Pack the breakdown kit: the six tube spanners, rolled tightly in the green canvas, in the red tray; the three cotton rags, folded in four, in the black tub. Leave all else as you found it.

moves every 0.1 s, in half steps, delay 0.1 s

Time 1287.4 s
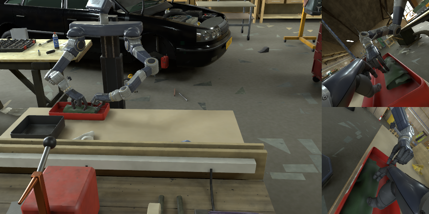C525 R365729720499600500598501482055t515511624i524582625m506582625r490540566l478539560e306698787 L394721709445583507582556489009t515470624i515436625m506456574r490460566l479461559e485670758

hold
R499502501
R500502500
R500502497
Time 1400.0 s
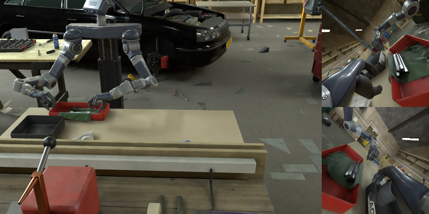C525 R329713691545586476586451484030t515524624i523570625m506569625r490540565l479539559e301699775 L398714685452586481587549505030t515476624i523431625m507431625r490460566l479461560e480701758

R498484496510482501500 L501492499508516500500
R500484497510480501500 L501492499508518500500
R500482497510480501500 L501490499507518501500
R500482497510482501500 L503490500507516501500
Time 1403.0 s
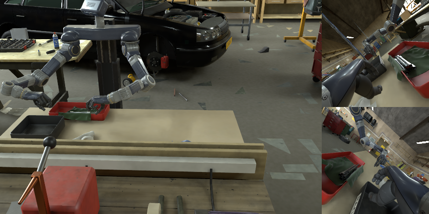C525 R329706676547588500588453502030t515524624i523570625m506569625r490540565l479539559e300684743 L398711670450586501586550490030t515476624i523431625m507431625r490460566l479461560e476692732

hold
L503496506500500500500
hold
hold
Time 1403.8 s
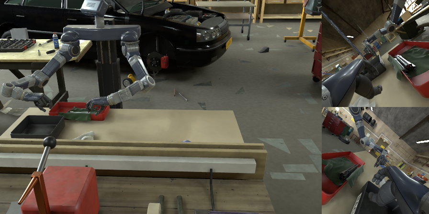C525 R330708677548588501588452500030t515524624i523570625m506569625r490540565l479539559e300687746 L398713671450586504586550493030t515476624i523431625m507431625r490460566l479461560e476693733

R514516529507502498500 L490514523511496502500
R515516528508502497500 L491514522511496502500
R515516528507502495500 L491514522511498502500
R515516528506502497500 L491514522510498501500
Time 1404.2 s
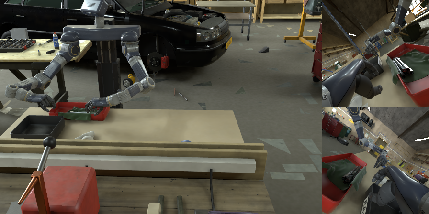C525 R333712683550587505587451496030t515524624i523570625m506569625r490540565l479539559e301694751 L395716676448585510585552499030t515476624i523431625m507431625r490460566l479461560e476697736

R515516528507502498500 L490514523510496501500
R514518526507500498500 L490514523511496502500
R511520524507500495500 L491518522513498501500
R512522519507502495500 L492522520511498502500
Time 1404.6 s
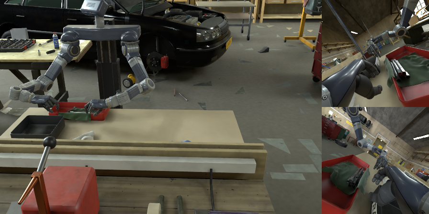C525 R336716688551585508586449493030t515524624i523570625m506569625r490540565l479539559e302699756 L393719681447583516585553506030t515476624i523431625m507431625r490460566l479461560e475700739

R511524515507502495500 L495526520513498504500
R508526512508500497500 L498526520513498504500
R507526510508500497500 L496526519513500504500
R506524508507502495500 L498524517511500502500e497504503
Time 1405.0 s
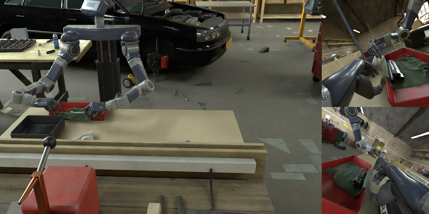C525 R338722691554583513584447489030t515524624i523570625m506569625r490540565l479539559e304701757 L391725685445580523583554512030t515476624i523431625m507431625r490460566l479461560e473703742

R505518507 L498516514509500502500
R504510504501500499500 L500510508506498503500
L500506506503500500500
hold
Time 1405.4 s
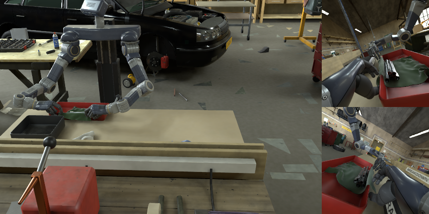C525 R339725692556582515583446487030t515524624i523570625m506569625r490540565l479539559e305702758 L391728687443578527582555516030t515476624i523431625m507431625r490460566l479461560e473704743

hold
R500498503
hold
Li501500500
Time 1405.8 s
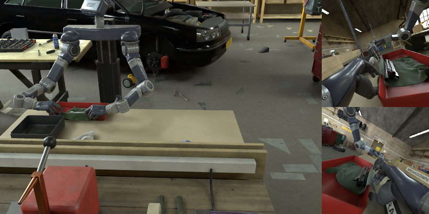C525 R339725692556582515583446487030t515524624i523570625m506569625r490540565l479539559e305702758 L391728687444578528583554515030t515476624i524431625m507431625r490460566l479461560e473704743

R500498503
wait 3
R503498503 L499498501
R506498503 L497498503
R507498501 L494498503i500501500
R509500502 L492500503
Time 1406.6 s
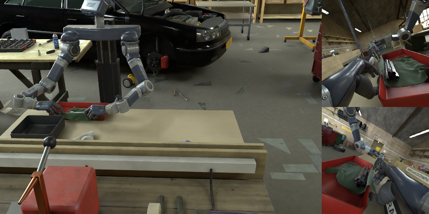C525 R339725692556582515583446487030t515524624i523570625m506569625r490540565l479539559e305703758 L390728687444578528583554515030t515476624i524431625m507431625r490460566l479461560e473704743

R509500502501500499500 L492500503
R507498501 L492500503i499500500
R507498501 L492498503
R507498501 L494498503
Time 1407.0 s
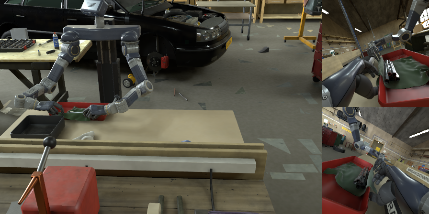C525 R341725692556581516583445486030t515524624i523570625m506569625r490540565l479539559e306703758 L388728687444578528583554515030t515476624i523431625m507431625r490460566l479461560e472704743

R507500501 L497498503i500499500
L497498503
hold
hold
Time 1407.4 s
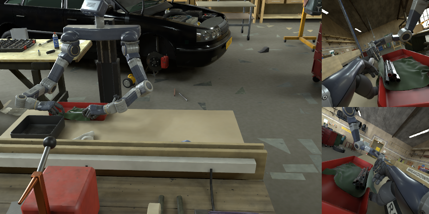C525 R342725692556581516583445486030t515524624i523570625m506569625r490540565l479539559e306703758 L387728687444578528583554515030t515476624i523431625m507431625r490460566l479461560e472704743

L501500501
hold
hold
Rt500505500i500496500m500495500 L503498503499498501500t500495500i501505500m500505500
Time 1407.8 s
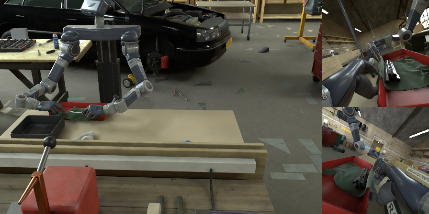C525 R341725692556581516583445486030t515524624i523570625m506569625r490540565l479539559e306703758 L387728687444578528583554515030t515476624i523431625m507431625r490460566l479461560e472704743

R499496501499502501500 L504498501
Rt500505500i500496500m500495500 L504498501t500495500i500505500m500505500
R497498503t500504500i500496500m500495500 L504498501t500496500i500505500m500505500
R497498503t500504500i500496500m500495500 L504498501t500496500i500505500m500505500
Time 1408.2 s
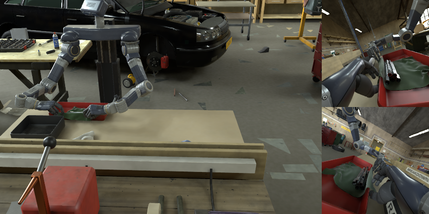C525 R341725692556581515583446486019t515530624i523565625m506563625r490540565l479539559e306703758 L388728687443578527582555516018t515470624i524436626m507437625r490460566l479461560e472705743

R497496503t500504500i500496500m500495500 L504496501t500496500i500506500m500505500
R497496503t500504500i500495500m500495500 L506496503t500496500i500506500m500505500
Rt500504500i500495500m500495500 Lt500496500i500506500m500505500
R497500503t500504500i500495500m500495500 L504500504t500496500i500506500m500505500
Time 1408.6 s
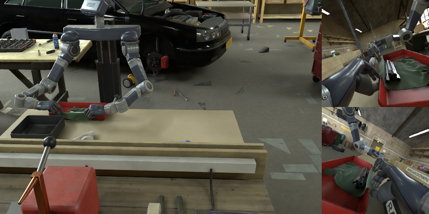C525 R340725692556581515583446486008t515535624i523559625m506557625r490540565l479539559e306703758 L389728687443578527582555516007t516465624i524442626m507443625r490460566l479461560e472704743

R497500503t500505500i500495500m500495500 L504502504t499495500i499507499m500505500
R497500503t500505500i500494500m500495500 L506502503t499495500i499508499m500505500
R497502503t500505500i500492499m500495500 L506502503t500495500i499508498m500505500
Rt500506500i499497499m500494500 Lt500495500m500505500
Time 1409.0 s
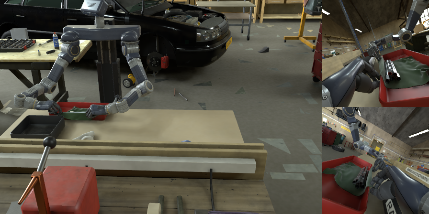C525 R340725692556581514583445486001t515538625i525558627m506552626r490540565l479539559e305703758 L390728687443578527582555516000t515460625i524449626m507449626r490460566l479461560e473705744

Rt500508499i499497498 Lt500494500m500505500
Lt500493499i500503499
R500502503t500509497i499491498m500494497 Lt500492498i499502499m499505498
Rt501518493i497486496m499490494r500501498l500501498e491494498 Lt501484493i497507497m498509494r500500498l500500498
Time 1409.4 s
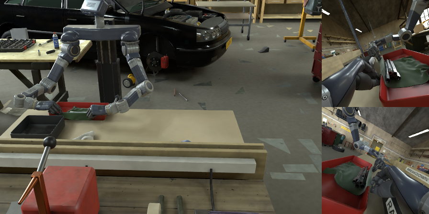C525 R339725692556581515583445486000t515540626i525559627m507551628r490540565l479539559e305703758 L390728687443578527582555516000t515459626i525450625m507450627r490460566l479461560e473705744

Rt502527488i496481494m498485491r500500497l501500497 Lt503475488i496512495m497514491r500500497l501500497
Rt503529487i495481493m497485491r500500497l501500497 Lt503473487i496513495m498515491r500500497
Rr500500497l501501498 Lr500500497l501499497
Rr500500497l500500498 Lr500500497
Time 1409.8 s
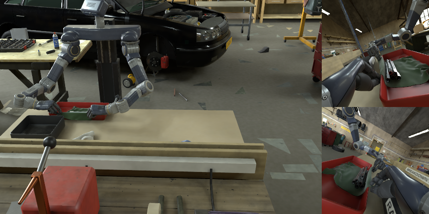C525 R339725692556581515583446486000t516541625i523554626m508550627r490540562l479539556e304702759 L390728687443578527582555516000t515456624i524452625m506453626r490460563l479460556e473705744

Rm497485491r500500497l500500498 Lm499513492r500500497l500500498
Rr500500497l500500498 Lr500500497l500500498
Rt503528487r500501497l500501498 Ll500500498
Rl500501498 Lr500499497l500499498
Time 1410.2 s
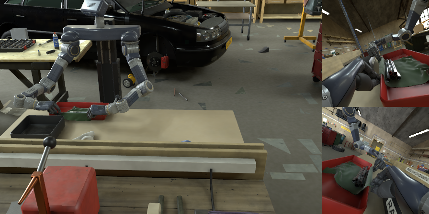C525 R339725692556581515583446486000t515541625i522554626m506550626r490540558l479540553e304702759 L390728687443578527582555516000t515456624i523452625m506453626r490460559l479460554e473705744

Rl500501498 Ll500499498
Rr499501499 Lr500499498
Rl500501499 Lr500499498l500499499
Rr500501499 Ll500499499
Rr500502499 Lr499499499
Lr499498499
Lr500499500
L503498500t503480491i498508497m499509494r500500501l500501501
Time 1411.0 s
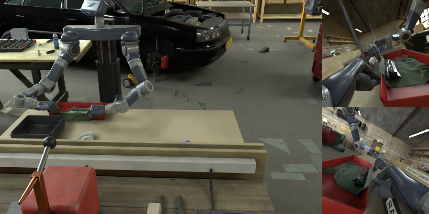C525 R339725692556581515583446486000t515541625i522554626m506550626r490543556l478542551e304702759 L390728687443578527582555516000t515456624i523452625m506453626r490457556l478458551e473705744

L507498495t501496497i501494501m500495499l500500503
L509494490499506499500t500514500i501484501m501483500r500502506l501502506
L509492484491516498500t500519500i500482501m500481500r500502509l501502507
L506490481487520499500i500484500m500484500
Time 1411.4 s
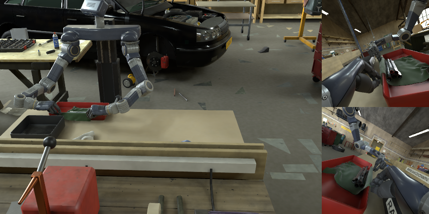C525 R339725692556581515583446486000t515541625i522554626m506550626r490543556l478542551e304702759 L391728685445579528583554510012t515466624i524440626m507438625r490459562l479460557e472702740

L506490481487518499500i499491499l500501503
L506490481489516500500
L506490481489516500500
L508492480490516502500
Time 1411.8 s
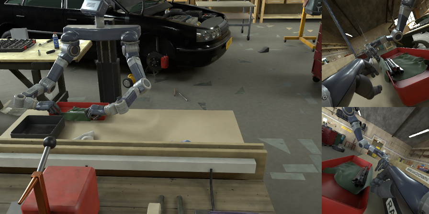C525 R339725692556581515583446486000t515541625i522554626m506550626r490543556l478542551e304703759 L393726680449581528583555494029t515476624i523431625m506430625r490460566l478461560e468695732

L506494479492514503500
L505496480492512503500
L505496483493512502500
L505496486494510500500
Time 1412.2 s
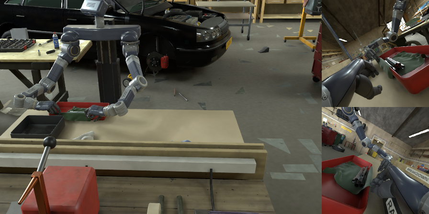C525 R339725692556581515583446486000t515541625i522554626m506550626r490543556l478542551e304703759 L394725675450582528581556482030t515476624i523431625m506430625r490460566l478461560e462688725

L502496491496508502500
L503496497
hold
hold
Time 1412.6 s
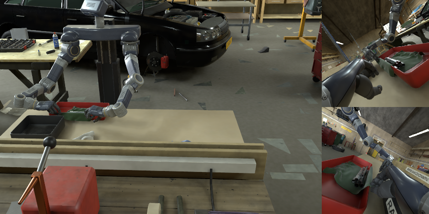C525 R339725692556581515583446486000t515541625i522554626m506550626r490543556l478542551e304703759 L394725673450582529580556478030t515476624i523431625m506430625r490460566l478461560e458684722

L502500504499500499500t500501500i500498500m500499500
L496500507498498493500t500502500m500498500
L492500512501496487500
L486502515501494482500
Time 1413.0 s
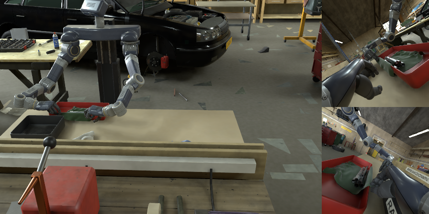C525 R339725692556581515583446486000t515541625i522554626m506550626r490543556l478542551e304703759 L393725674454584528583552479033t515477624i523429625m506429625r490460566l478461560e460686723

L484502515502492477500e520502508
L482502516500492476500
L482502516500492476500
L482502516500492476500
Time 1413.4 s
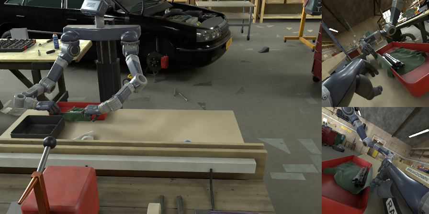C525 R339725692556581515583446486000t515541625i522554626m506550626r490543556l478542551e304703759 L390726677468591526592536485034t515478624i523429625m506428625r490460566l478461560e464687724

L482502516502492477500
L485504516503492476500
L485508516503494476500
L486510515503496479500
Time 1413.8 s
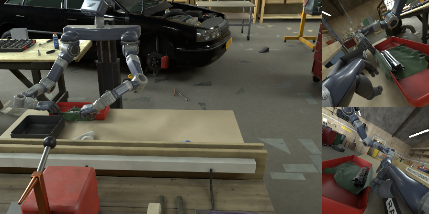C525 R339725692556581515583446486000t515541625i522554626m506550626r490543556l478542551e304702759 L387728680484595527598519491034t515478624i523429625m506428625r490460566l478461560e464685723

L488512513506496481500
L489512515508498483500
L492512514506498481500
L494512516506498484500
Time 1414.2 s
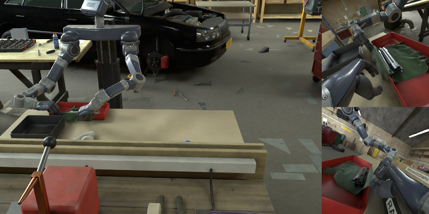C525 R339725692556581515583446486000t515541625i522554626m506550626r490543556l478542551e304702759 L385731683497595532600505493034t515478624i523429625m506428625r490460566l478461560e460683722

L496510519505498488500e493490493
L498506520
L501502520
L502502515500500500500
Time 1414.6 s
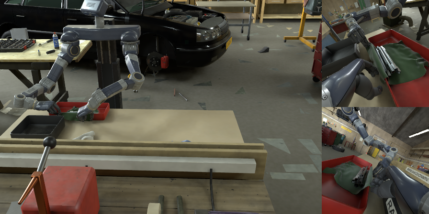C525 R339725692556581515583446486000t515541625i522554626m506550626r490543556l478542551e304702759 L384733687502594534600500494034t515478624i523429625m506428625r490460566l478461560e461683722

L503502511
hold
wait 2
Lt500496500i500505500m500504500
hold
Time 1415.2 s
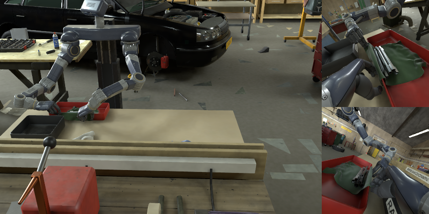C525 R339725692556581515583446486000t515541625i522554626m506550626r490543556l478542551e304702759 L384733688502594534600500494033t515477624i523429625m506428625r490460566l478461560e462684722

Lt500496500i500505500m500504500
Lt500496500i500505500m500504500
Li500505500m500504500
Lt500497500i500506500m500504500
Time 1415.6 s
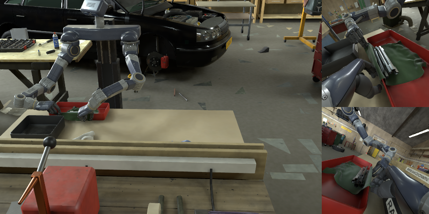C525 R339725692556581515583446486000t515541625i522554626m506550626r490543556l478542551e304702759 L384733688502594534600500494022t515472624i523435626m506434625r490460566l478461560e462684722

Lt500497500i500506499m500504500
Lt500497500i500506499m500504500
Lt500497500i500505500m500505500
Lt500496500i500504500m500505500
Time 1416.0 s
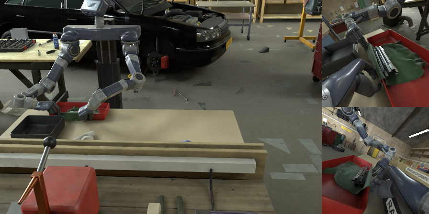C525 R339725692556581515583446486000t515541625i522554626m506550626r490543556l478542551e304702759 L384733688502594534600500494013t516469624i523442625m506439625r490460566l478461560e462684722

Li500505500m500505500
Lt499496500i500506500m500505500
Lt499496500i500506500m500505500
Lt500496500i500507499m500505500
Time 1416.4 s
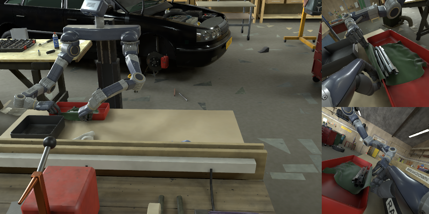C525 R339725692556581515583446486000t515541625i522554626m506550626r490543556l478542551e304702759 L384733688502594534600500494003t515464624i524446626m506446625r490460566l478461560e462684722

Lt500496500i500506498m500505500
Lt500496500m500505500
Lt500496500m500504500
Lt500495500
